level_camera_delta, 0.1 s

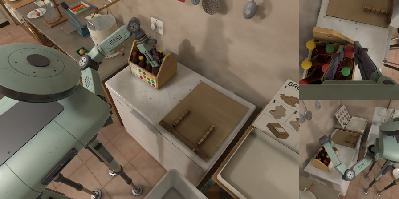R -23 733 818, 43 86 -27, -54 0 -84, 27. Base. Camera 945, -7 81 59, 100 8 0

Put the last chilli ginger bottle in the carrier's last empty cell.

R500526500500500500473
